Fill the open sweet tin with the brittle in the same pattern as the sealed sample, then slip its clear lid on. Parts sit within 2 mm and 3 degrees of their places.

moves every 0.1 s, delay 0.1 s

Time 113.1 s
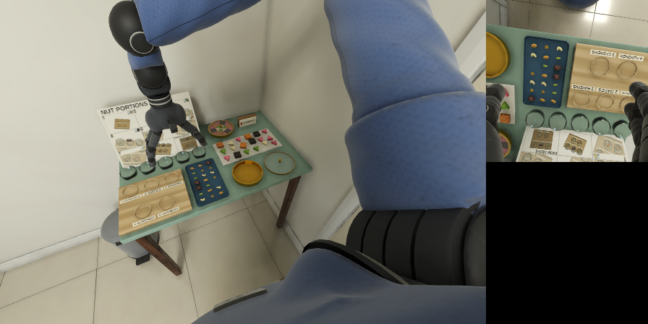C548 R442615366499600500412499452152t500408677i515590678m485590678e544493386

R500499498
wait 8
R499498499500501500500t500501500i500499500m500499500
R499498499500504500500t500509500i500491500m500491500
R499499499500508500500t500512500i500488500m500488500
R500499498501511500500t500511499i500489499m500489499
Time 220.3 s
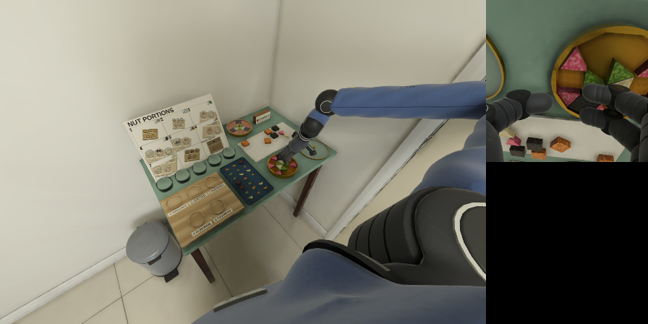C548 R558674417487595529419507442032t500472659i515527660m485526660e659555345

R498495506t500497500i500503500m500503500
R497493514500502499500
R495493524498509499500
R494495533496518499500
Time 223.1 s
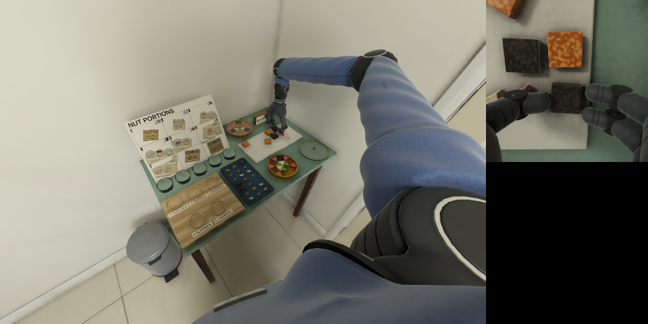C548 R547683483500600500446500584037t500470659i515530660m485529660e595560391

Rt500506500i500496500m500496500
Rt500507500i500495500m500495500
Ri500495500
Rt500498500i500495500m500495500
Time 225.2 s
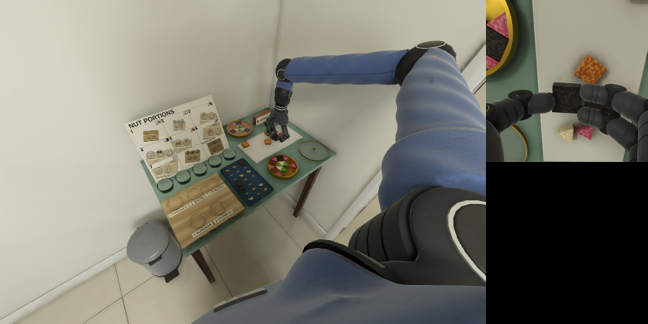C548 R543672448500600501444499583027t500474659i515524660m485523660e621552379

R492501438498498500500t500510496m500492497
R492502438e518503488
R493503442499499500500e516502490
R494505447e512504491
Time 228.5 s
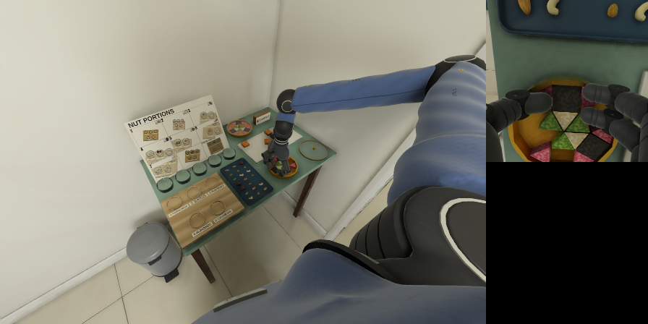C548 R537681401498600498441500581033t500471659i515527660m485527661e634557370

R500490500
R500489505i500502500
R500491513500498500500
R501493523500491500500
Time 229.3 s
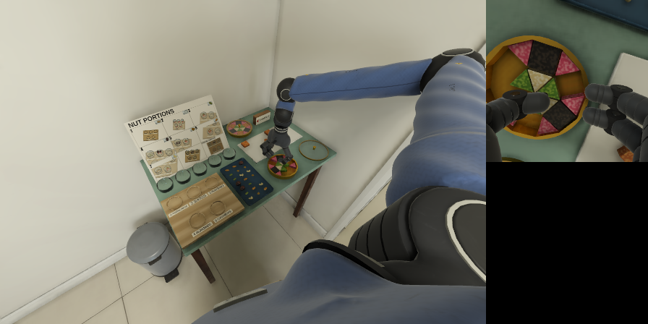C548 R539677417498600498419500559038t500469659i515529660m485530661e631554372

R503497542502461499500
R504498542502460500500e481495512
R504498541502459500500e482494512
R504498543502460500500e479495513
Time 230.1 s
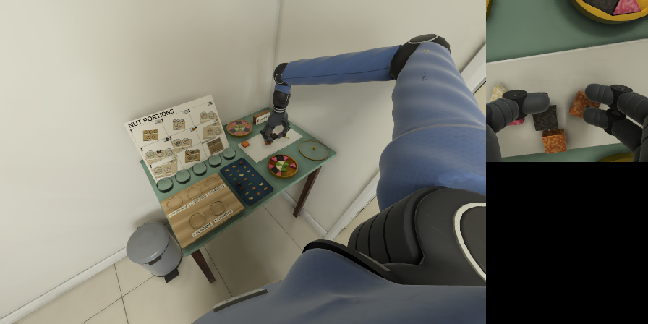C548 R542677454499600499411499454038t500469659i515529660m485530661e615549382

R503502527
R502502518
R500502510502500499500
R500501504
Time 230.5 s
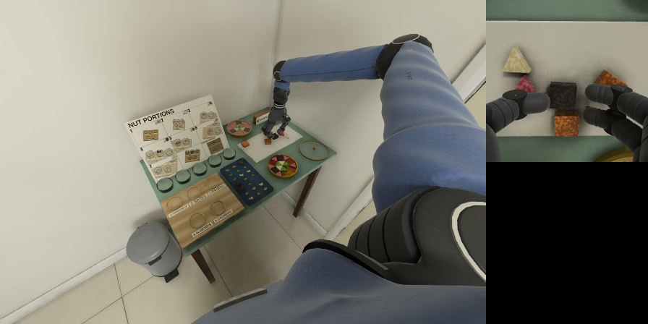C548 R543679465499600499416499445038t500469659i515529660m485530661e608550386

R500500500
hold
hold
R500498497
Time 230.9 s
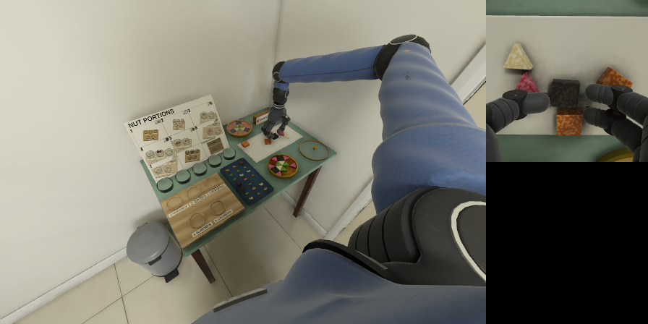C548 R543679466500600500417500445038t500469659i515529660m485530661e607550387

R502495491500499500500
R504491483501498500500
R508490470503494501500
R511492460505490501500e539496478
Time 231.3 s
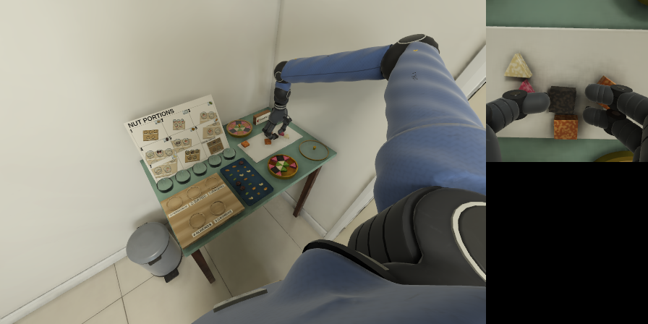C548 R545677459500600502419501441038t500469659i515529660m485530661e615549382

R515494450507484502500e550498469
R515496444509480503500e558503460
R517498443510478504500
R516500443510478504500
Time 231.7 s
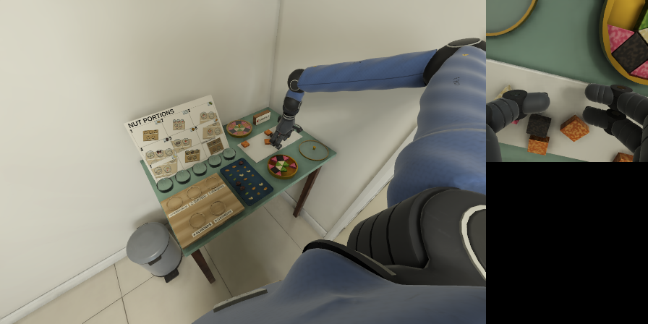C548 R552675438494599515437508423038t500469659i515529660m485530661e638549366

R515500448508481505500
R514502451506485505500
R512503460504490503500
R509503468501495502500
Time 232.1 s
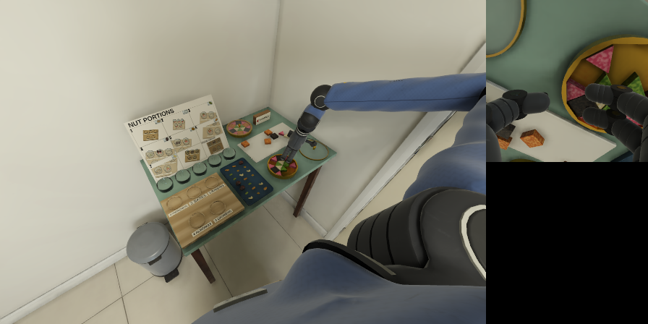C548 R557676421486596522454514412039t500469659i515529660m485530661e654554351

R505504478500498501500
R503504487
R502502494
hold
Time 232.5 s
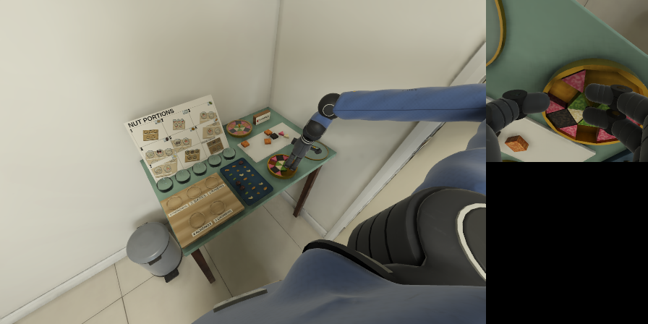C548 R559678413484596523457514411039t500469659i515529660m485530661e661556343

hold
R499498498
R499499499
R499501500
R500503501
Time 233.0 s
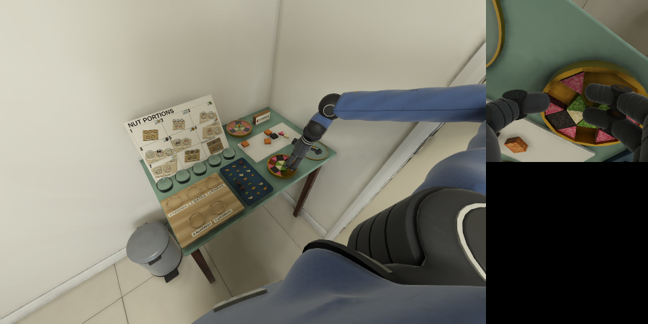C548 R559678413484596522457514411039t500469659i515529660m485530661e660556343

R500504501
R500503500
R500502498
R500500498
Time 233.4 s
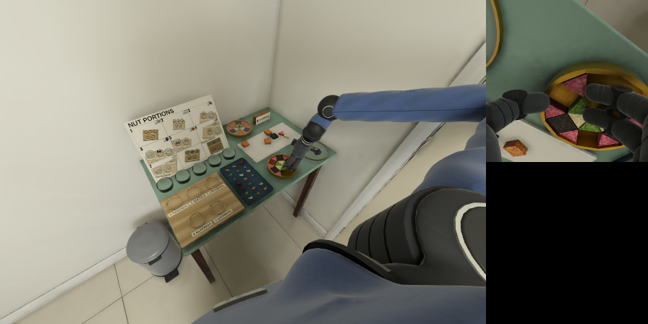C548 R559680414484596522457514411039t500469659i515529660m485530661e660556343

R500499499
R500499501
R501499501
hold
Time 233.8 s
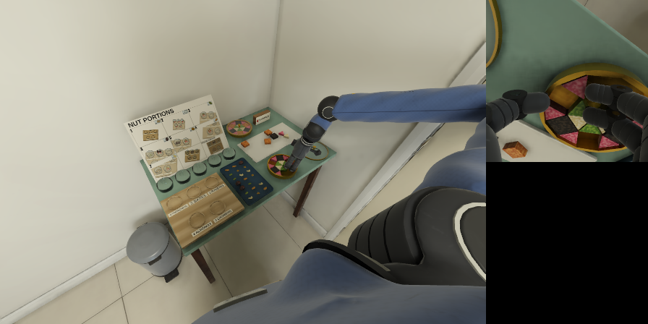C548 R559681414484596522457514411039t500469659i515529660m485530661e660556344

R501498500
R500498500500499500500
R500498500
R500498499500500500500
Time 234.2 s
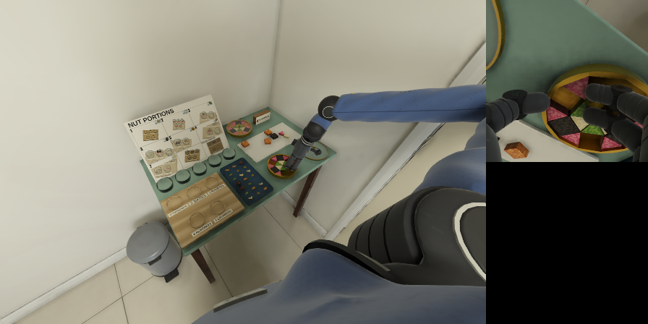C548 R560681415484596522457514411039t500469659i515529660m485530661e660556344

hold
hold
R499494498
R498490499
R497489505
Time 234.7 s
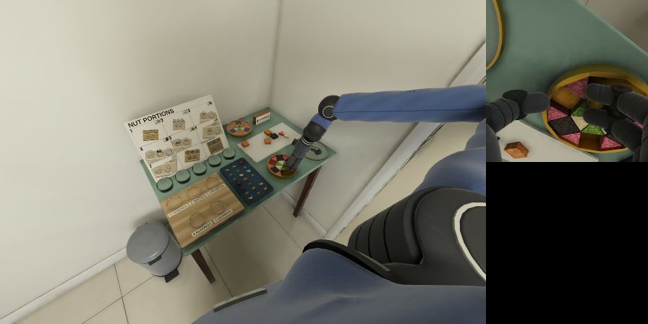C548 R560680414484596522457513411039t500469659i515529660m485530661e660556343

R494490514499502499500e490495514
R490492527497506498500e478491529
R486493538496511497500e466490540
R484495546493516496500e457494548
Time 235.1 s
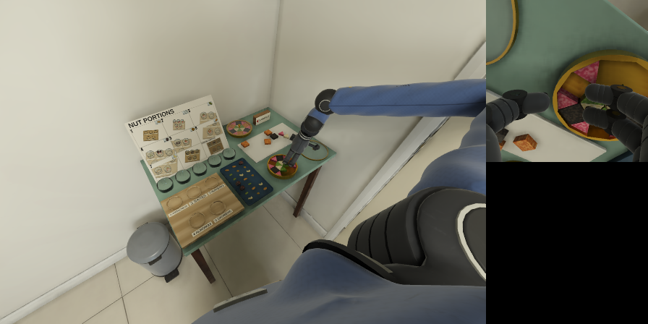C548 R558677421486597521454512412039t500469659i515529660m485530661e655555349

R483495551491520495500
R481496553490523495500
R481498553490523496500
R483500550491520497500e436494544
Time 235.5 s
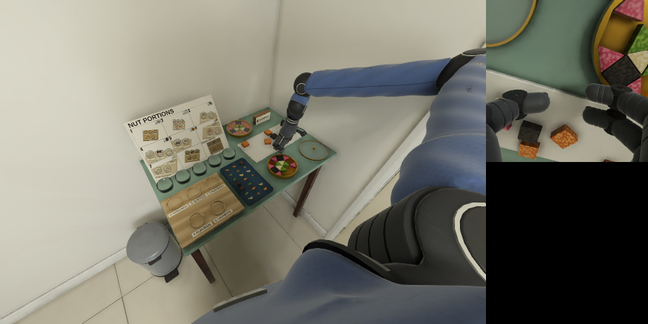C548 R550676444496600509429504430039t500469659i515529660m485530661e629551374

R485500545493515497500e441495537
R488500538496509498500e454501527
R491502528499505499500e467505518
R495504517e479504511
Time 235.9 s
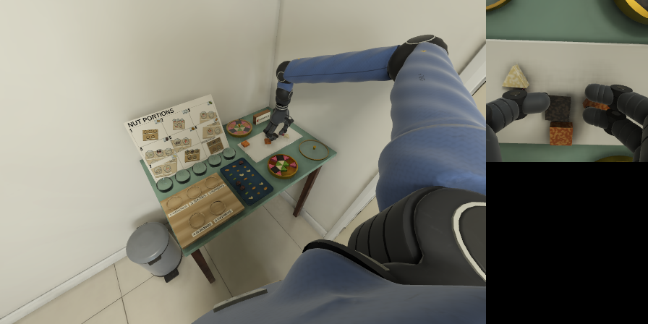C548 R545677460499600500418499443039t500469659i515529660m485530661e613549384

R496503508e487503507
R498502502e492506503
hold
hold
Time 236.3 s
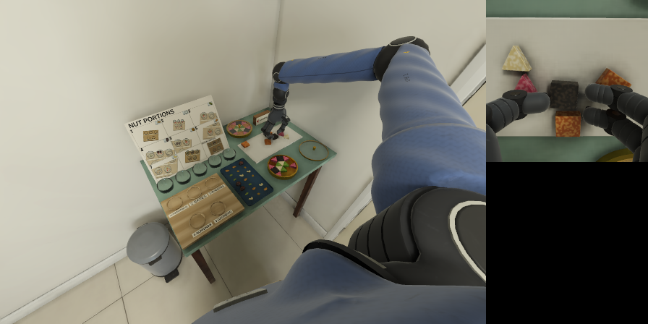C548 R543678466500600500417500445039t500469659i515529660m485530661e607550387

hold
R500499499500500500500
hold
R500502499
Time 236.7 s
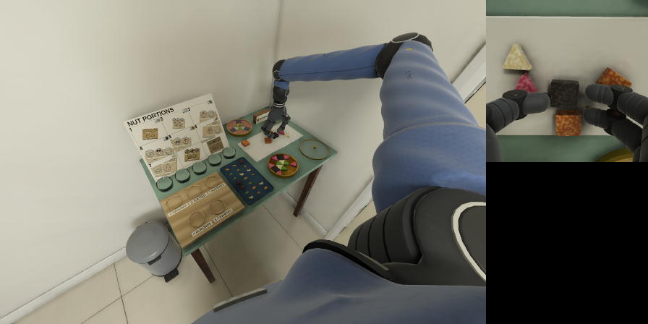C548 R543678466500600500417500445039t500469659i515529660m485530661e607549386

R501507500
R501509500
hold
hold
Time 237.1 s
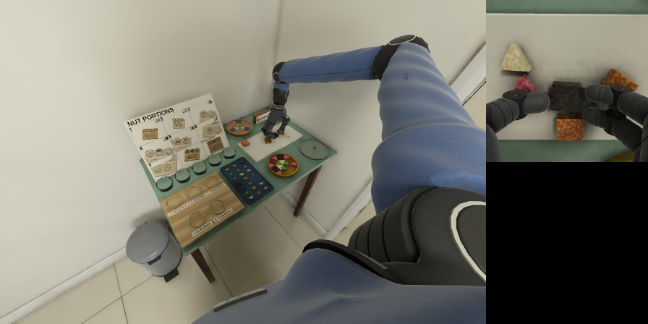C548 R544681466500600500417500445038t500469658i515529660m485530661e606551387

hold
R500501498t500506501i500495500m500494500
hold
Ri500495500m500494500
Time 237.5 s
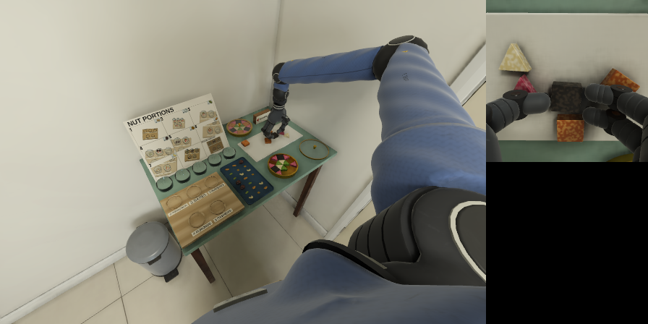C548 R544681466500600500416500445032t500472658i515527660m485528661e606551387

Ri500495500m500494500
Rt500498499i500499499m500498498
Rt500500498i500498498m500497498
R501499499i500499499m500499498
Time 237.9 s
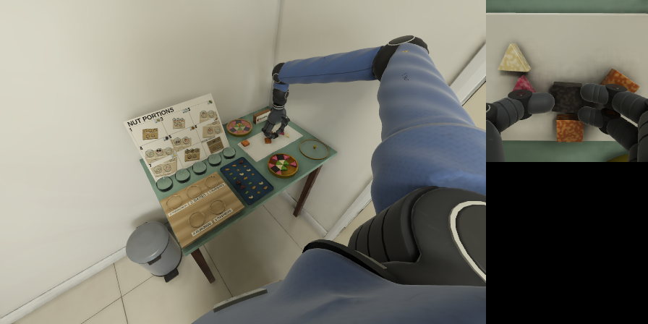C548 R543681466500600500417500445028t500474659i515524660m485524661e606551387

R501496499t500503500i500498500m500498500
R500491499t500503500
R500487497t500504499
R501485491t500504498i500497499m500496499
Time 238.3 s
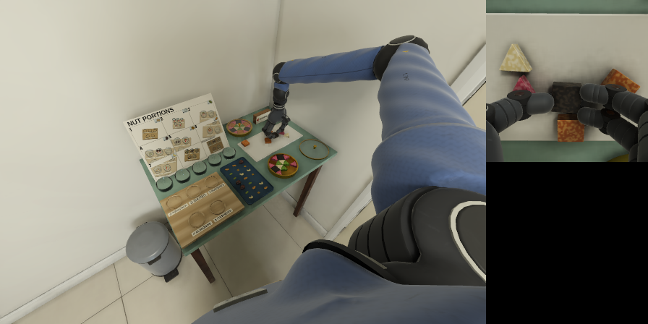C548 R544679466500600500417500445027t500474658i515524660m485524660e607550386

R503486484500498500500t500505498i500496499
R506488472499495500500i500495498m500495498
R509490462499492500500t500506498
R512492452500488500500i500495498m500494498e532496481
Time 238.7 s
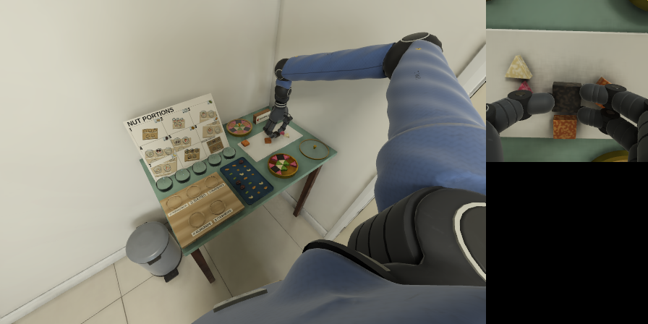C548 R546674458500600500419500441027t500474658i515523660m485523660e616548381

R512494446500484500500t500507497i500494498e535496478
R513495444499481500500e535500477
R513496443499480500500t500508496i500493498m500493498e534502476
R513499443499480500500e533504475
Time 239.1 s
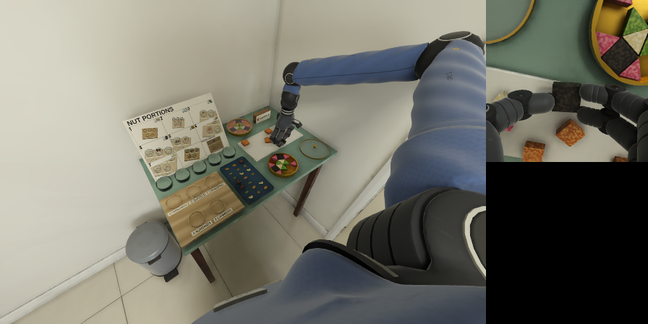C548 R550672439500600501433501426027t500474659i515523660m485523660e628546374

R513501444498482500500t500510495i500492497m500492497e532505475
R512500449498485500500
R510501454499489500500
R508503461499493500500
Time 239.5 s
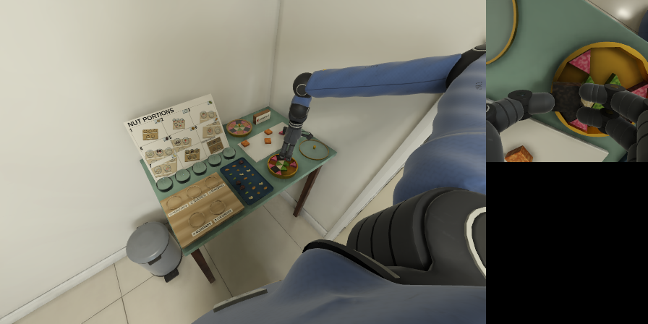C548 R557674415500600500456501410026t500474659i515523661m485523661e644550361

R507503469
R504504480
R502504488
R501502494
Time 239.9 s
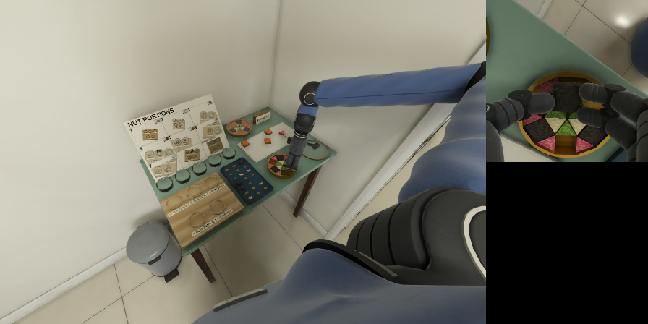C548 R559675404500600500460500408026t500474659i515523661m485523661e648551357

hold
hold
hold
R499499500
R498501501
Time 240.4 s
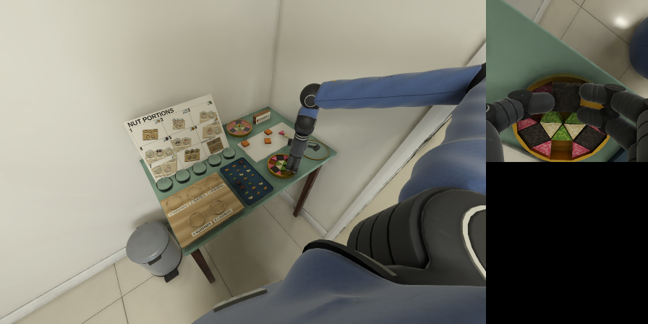C548 R560676403500600499460500409026t500474659i515523661m485523661e649552357

R499504501
R499506499
R500506498
R500504498
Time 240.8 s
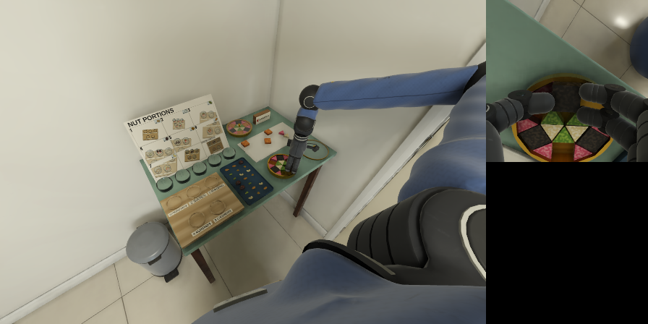C548 R559679403500600499459499409026t500474659i515523661m485523661e648552358

hold
R499499499501500501500
hold
hold
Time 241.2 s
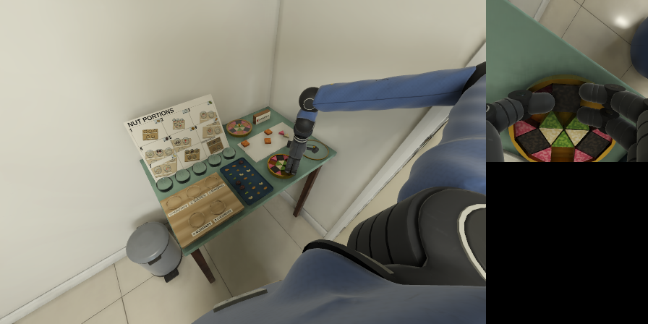C548 R559680403500600500459500409026t500474659i515523661m485523661e648553357

Rt500508496i500494497m500494497
Rt500503499i500498499m500498499
Rt500499500i500501500m500501500
Rt500498500i500502500m500502500
Rt500496500i500504500m500504500
Rt500498500m500504500
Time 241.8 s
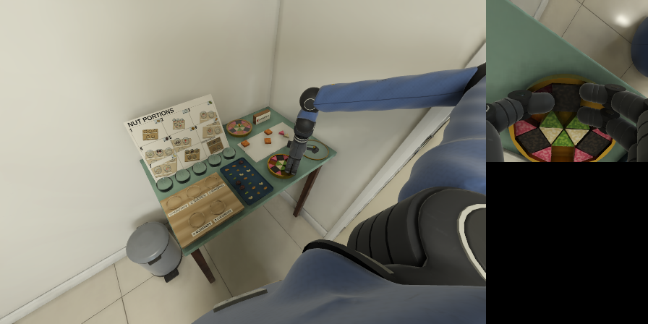C548 R559680403499600500459500409028t500474659i515524661m485524661e648553357

hold
Ri500501499m500501499
Ri500500499m500500499
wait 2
R500494499
R499490500
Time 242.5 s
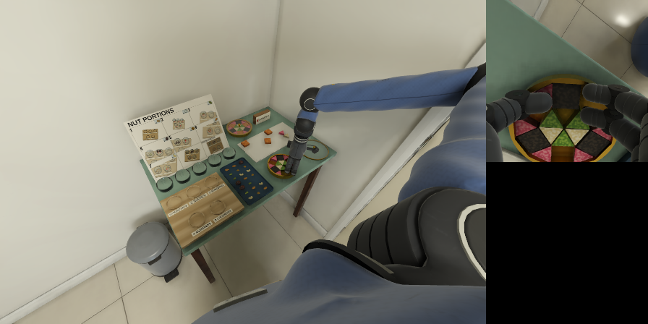C548 R559680403499600500459500409033t500471659i515527660m485527660e649553357

R499489507500501499500
R499491516500503499500
R498493529500508500500
R498494540500515500500e483492516
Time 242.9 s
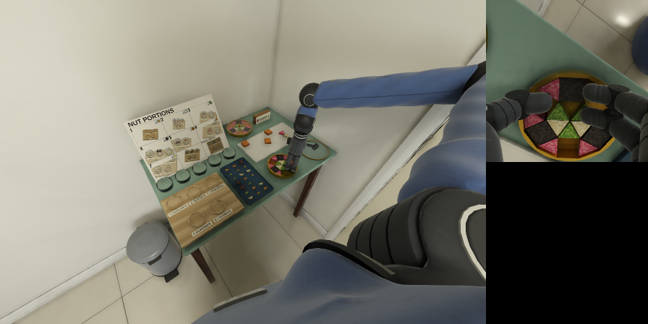C548 R559676409500600500457500410033t500471659i515527660m485527660e646552360

R497495549500523500500
R497495555500530499500
R497497556501535499500
R497498557501536499500e469498525
